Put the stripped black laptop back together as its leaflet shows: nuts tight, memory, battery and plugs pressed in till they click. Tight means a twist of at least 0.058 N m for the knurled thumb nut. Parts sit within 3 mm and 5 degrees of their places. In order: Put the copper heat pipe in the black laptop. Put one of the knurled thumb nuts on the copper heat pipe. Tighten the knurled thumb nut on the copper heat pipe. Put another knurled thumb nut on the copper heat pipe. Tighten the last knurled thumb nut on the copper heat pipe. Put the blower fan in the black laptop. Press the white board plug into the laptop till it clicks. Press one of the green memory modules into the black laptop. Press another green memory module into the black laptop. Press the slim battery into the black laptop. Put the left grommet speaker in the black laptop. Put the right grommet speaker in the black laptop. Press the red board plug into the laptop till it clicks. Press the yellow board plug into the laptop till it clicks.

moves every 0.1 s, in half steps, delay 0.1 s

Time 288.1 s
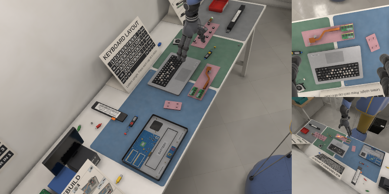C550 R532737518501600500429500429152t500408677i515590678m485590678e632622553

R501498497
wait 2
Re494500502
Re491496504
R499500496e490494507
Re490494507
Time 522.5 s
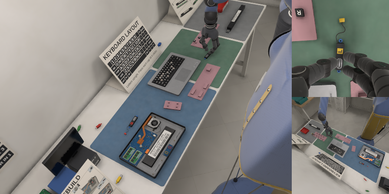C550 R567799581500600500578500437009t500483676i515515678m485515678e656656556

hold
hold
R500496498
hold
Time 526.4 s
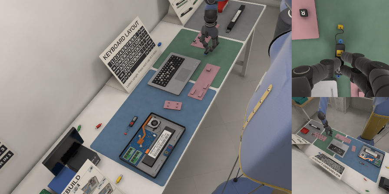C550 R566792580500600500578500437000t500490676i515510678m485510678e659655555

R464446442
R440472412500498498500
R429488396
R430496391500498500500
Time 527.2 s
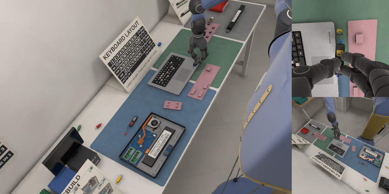C550 R541785540500600501579500439000t500490676i515510678m485510678e637656562

R434496380498498500500
R439498384
R441498387498498500500
R443496385e384504502
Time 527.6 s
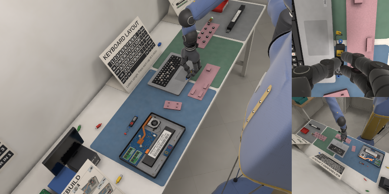C550 R526785515500600501580500440000t500490676i515510678m485510678e611655565

R445496386498498500500e377500495
R445496384
R446498382500498500500
R449498384e366512473
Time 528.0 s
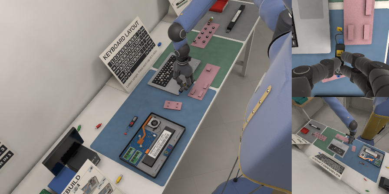C550 R514785490500600501580500441000t500490676i515510678m485510678e580657562

R449498384498498498500e367508465
R451496383498496500500e371512456
R452496381e374518449
R454496381e377516442
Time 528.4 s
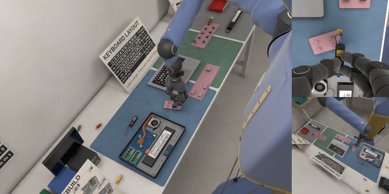C550 R505785467501600501582500442000t500490676i515510678m485510678e556658555

R456498380498498500500e379516432
R456498380e384512427
R456496380
R458496380500498500500
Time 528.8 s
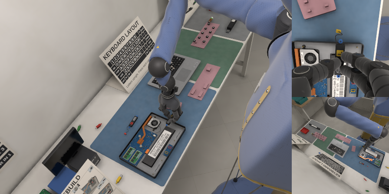C550 R493785438500600500582500443000t500490676i515510678m485510678e520661534

R462498379
R463498381500498500500e409516408
R466498388498498500500e414484403
R470498398498498500500e420460402
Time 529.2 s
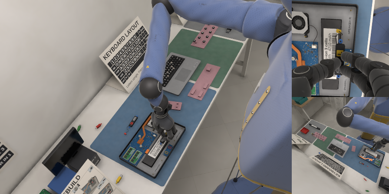C550 R485785412501600501583499444000t500490676i515510678m485510678e498662511

R477498413e434450413
R483500432e453464428
R487508454e473492454
R494518471
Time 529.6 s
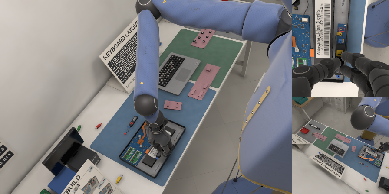C550 R480786397501600501583500444000t500490676i515510678m485510678e485655494

R499514486
hold
R501500496500498500500
hold
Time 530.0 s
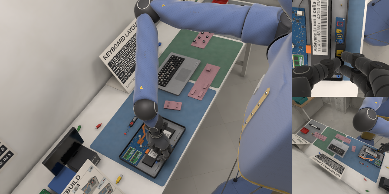C550 R480788395501600500583499445000t500490676i515510678m485510678e485657492

hold
hold
hold
R502498500
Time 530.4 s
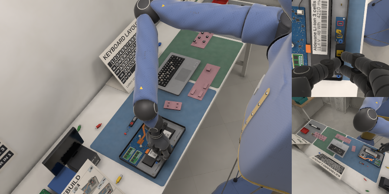C550 R480788395501600500584499445000t500490676i515510678m485510678e485657492

hold
hold
R502498498
hold
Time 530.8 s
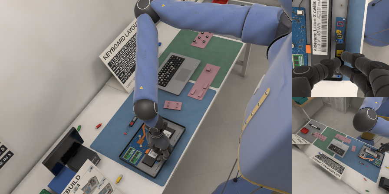C550 R480788395501600500584499445000t500490676i515510678m485510678e485657493

hold
R502514500
R500532498
R497538493
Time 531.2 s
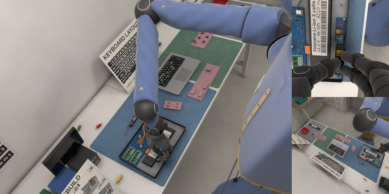C550 R480791395501600500584499445000t500490676i515510678m485510678e485658493

R489534484
R480526471
R477514464
R479508467
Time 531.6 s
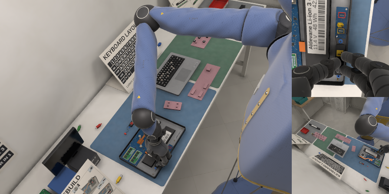C550 R476798390501600500584499445000t500490676i515510678m485510678e482665487

R485508476
R494506489
hold
hold
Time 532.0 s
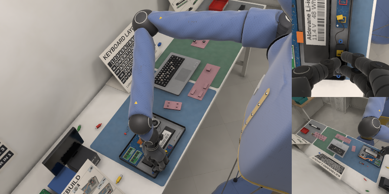C550 R474800387501600500584499445000t500490676i515510678m485510678e481667484

hold
hold
hold
R499498496
hold
